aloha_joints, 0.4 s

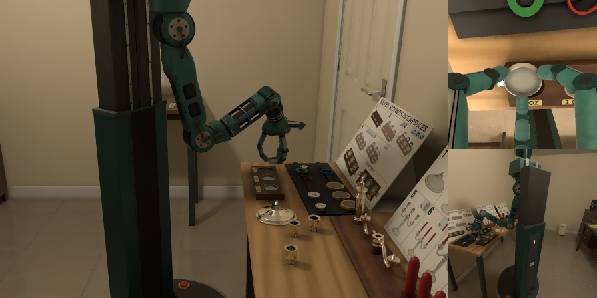R joints -58 6 114 22 -86 150, 246 339 65, 0 1 -100, 6 -100 -1, 45, tips 0 -30 152, 27 16 152, -27 16 152. Torso joints 672. Base. Camera 968 -994 602, -55 77 -32, 81 58 0
[-1.006, 0.111, 1.997, 0.386, -1.507, 2.612, 0.30, 0.000, -0.030, 0.152, 0.027, 0.016, 0.152, -0.027, 0.016, 0.152, 0.672, 0.000, 0.000, 0.000]

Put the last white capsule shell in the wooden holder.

[-1.009, 0.018, 2.101, 0.385, -1.525, 2.620, 0.21, 0.000, -0.022, 0.149, 0.017, 0.010, 0.148, -0.017, 0.010, 0.148, 0.672, 0.000, 0.000, 0.000]
